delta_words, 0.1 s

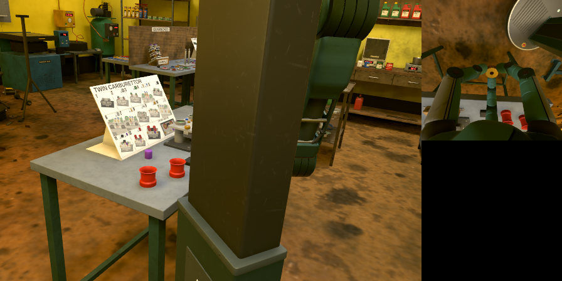R 251 454 1033, 0 100 0, -79 0 -61, 19, tips 0 -18 152, 16 9 152, -15 9 153. Base. Camera 545, 2 35 94, 100 -7 0

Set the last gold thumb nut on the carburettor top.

R left 1 up 1 near 1 tipaway 0 close 15t500510496i485492492m515492492 B502500501
